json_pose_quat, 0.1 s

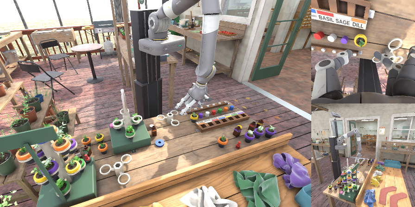R 430 -14 908, -19 4 -98, -20 -98 0, 63, tips 0 -44 175, 30 125 156, 0 42 178, -30 122 159. Base. Camera 965 -741 1520, -66 51 -55, 62 78 -2
{"arm": {"position": [0.430, -0.014, 0.908], "rotation": [0.008, -0.991, 0.099, 0.094], "gripper": 0.063, "thumb": [0.000, -0.044, 0.175], "index": [0.030, 0.125, 0.156], "middle": [0.000, 0.042, 0.178], "ring": [-0.030, 0.122, 0.159]}, "base": [0.000, 0.000, 0.000]}

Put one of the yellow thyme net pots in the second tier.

{"arm": {"position": [0.436, -0.007, 0.885], "rotation": [0.009, -0.992, 0.090, 0.085], "gripper": 0.064, "thumb": [0.000, -0.045, 0.175], "middle": [0.000, 0.043, 0.178], "ring": [-0.030, 0.126, 0.156]}}
